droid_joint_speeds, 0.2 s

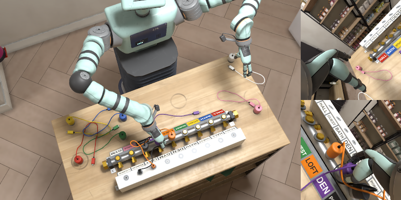R joints 115 57 -116 101 -120 44 -124, 572 -142 101, 1 -2 -100, 97 25 1, 34, tips 12 14 104, 20 60 105, 6 61 105. L joints 108 101 -75 123 117 -88 74, 441 308 279, 0 0 -100, -100 0 0, 81, tips 13 10 103, 18 -89 104, 3 -90 105. Torso joints 256. Base. Camera 970 -275 1572, -38 11 -92, 37 93 -4

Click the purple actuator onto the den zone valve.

[0.00, 0.00, 0.00, 0.00, 0.00, 0.00, 0.00, 0.30, 0.002, -0.018, -0.001, -0.005, 0.017, 0.000, -0.008, 0.016, 0.001, 0.00, 0.00, 0.00, 0.00, 0.00, 0.00, 0.00, 0.00, 0.000, 0.000, 0.000, 0.000, 0.000, 0.000, 0.000, 0.000, 0.000, 0.000, 0.000, 0.000, 0.00]
